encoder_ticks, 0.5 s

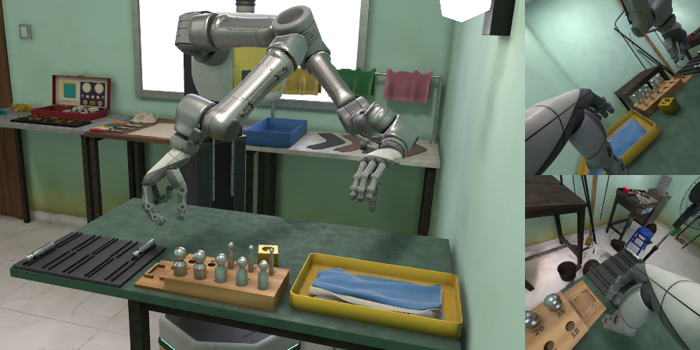R joints 97 11 143 98 -106 -32 58, 456 -568 899, 29 6 -96, -63 -74 -24, 26, tips 15 30 134, 26 72 136, 7 72 135, -11 43 71. L joints 53 1 -34 65 69 -46 -39, 716 -213 927, 13 -48 -87, -24 84 -49, 93, tips 10 4 133, 25 -106 136, 6 -106 136, -11 -107 132. Torso joints 769. Base. Camera 1356 -1152 1303, -69 66 -28, 69 73 2
3151,2178,3673,3167,837,1684,2706,26,15,30,134,26,72,136,7,72,135,-11,43,71,2649,2060,1660,2786,2836,1529,1608,93,10,4,133,25,-106,136,6,-106,136,-11,-107,132,769,0,0,2048

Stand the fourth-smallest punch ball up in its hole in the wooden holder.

3063,2180,3605,3031,621,1428,2944,26,15,30,134,26,72,136,7,72,135,-11,43,71,2651,2062,1660,2794,2831,1525,1617,94,10,4,133,25,-106,136,6,-106,136,-11,-107,132,764,0,0,2048
